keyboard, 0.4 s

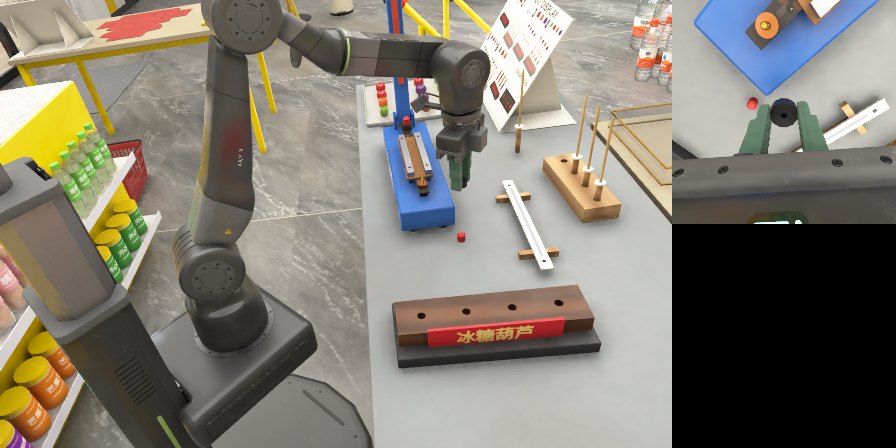R 160 560 835, -1 100 0, 58 0 82, 26. Base. Camera 664, -9 60 79, 99 15 0

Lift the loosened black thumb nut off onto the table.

> d23 f58 s14 e42 x26
